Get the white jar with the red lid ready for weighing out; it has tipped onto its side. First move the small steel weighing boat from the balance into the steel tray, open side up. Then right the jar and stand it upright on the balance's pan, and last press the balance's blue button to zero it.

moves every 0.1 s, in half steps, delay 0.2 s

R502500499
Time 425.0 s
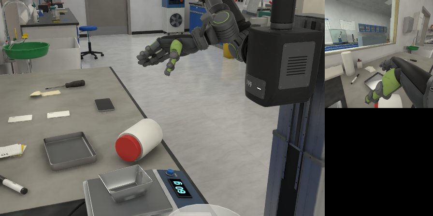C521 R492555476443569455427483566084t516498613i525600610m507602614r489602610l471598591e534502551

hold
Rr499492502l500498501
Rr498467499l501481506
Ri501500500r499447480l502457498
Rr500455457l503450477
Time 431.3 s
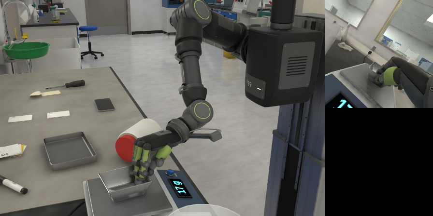C521 R487607419468584456423450460000t514545612i523559612m507557615r488546557l475544552e519527504

R497482505
R491466512
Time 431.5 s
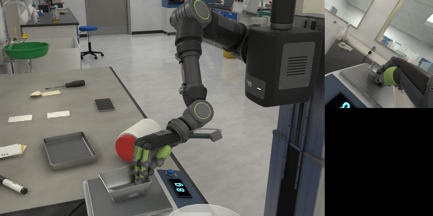C521 R487607419468584456423450460000t514545612i523559612m507557615r488546556l474545551e519527504

R478458530500504500500
R461462548500510500500
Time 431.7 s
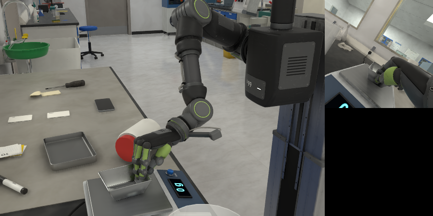C521 R486604420468584456423450460000t514545612i523559612m507557615r488546556l474544551e519525506

R445472566499524498500
R436480578500536497500e494484535
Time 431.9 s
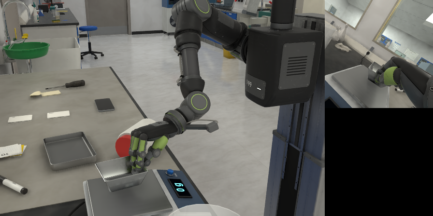C521 R483601424467584457422450463000t514545612i523559612m507557615r488546556l474544551e519521509

R433486580500546497500
R432490581500554497500t512541473m497475484r500501499l500501500
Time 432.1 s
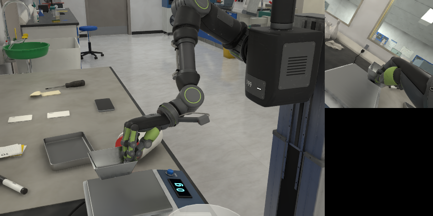C521 R476599431463584461418451472000t514545612i523559612m507557615r488546556l474544551e519519513

R432494581500556497500
R433498580500556497500
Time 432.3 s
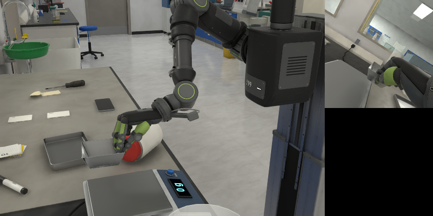C521 R469598440458585468413452487000t514545612i523559612m507557615r488546556l474545551e519519515

R432500579500556497500
R430502580500556497500
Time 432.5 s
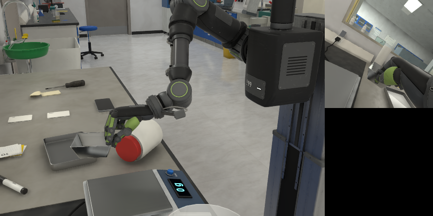C521 R462597448454585476412453503000t515545612i523559612m507557615r488547555l474545551e518519515

R430504580500556497500
R432506581500556497500
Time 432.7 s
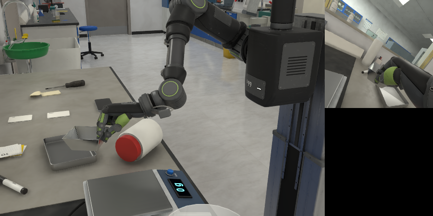C521 R455598456451586485414454520000t515545612i523559612m507557615r488547555l474545551e517521515

R432510579499556498500
R434516577499556498500
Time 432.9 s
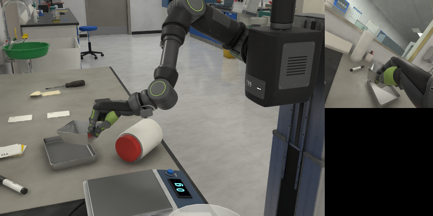C521 R448598464450586494418455536000t515545612i523559612m507557615r488547555l474545551e515523515

R436524573500552497500
R440532570500548497500
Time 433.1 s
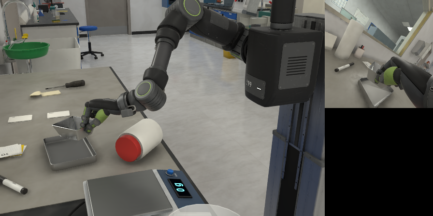C521 R441600472451587503426456552000t515545612i523559612m507557615r488547555l474545551e513528514

R448540561500538497500
R460546549500528500500
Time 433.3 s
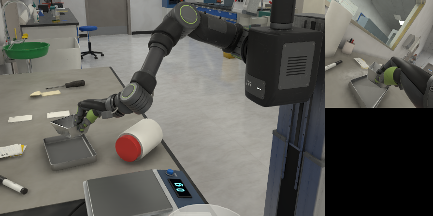C521 R435603480453588512436457563000t515545612i523559612m507557615r488547555l474545551e511534513

R473550534501518502500
R485548520501510502500
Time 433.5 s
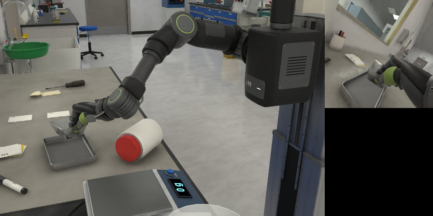C521 R430608485456588516442458570000t515545612i523559612m507557615r488547555l474545551e510541512

R493542508
R498532501
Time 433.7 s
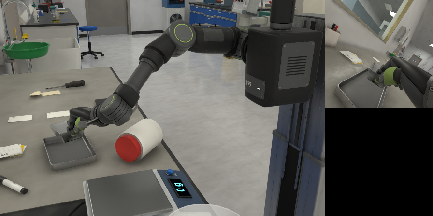C521 R428613487456588519445457572000t515545612i523559612m507557615r488547555l474545551e510546511

R503518500
hold
